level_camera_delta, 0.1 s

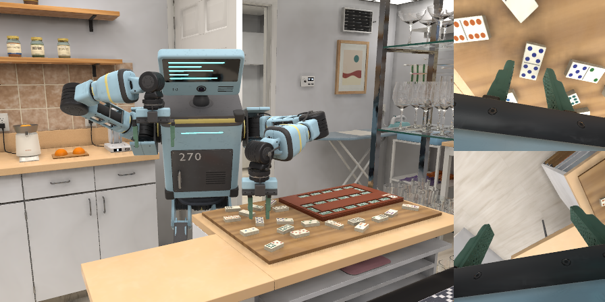R -249 208 1252, 0 100 0, 99 0 11, 110. L 102 428 1142, 1 100 0, 100 -1 -2, 43. Base. Camera 470, 0 18 98, 100 1 0

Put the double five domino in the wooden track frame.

L501504500 B500500500
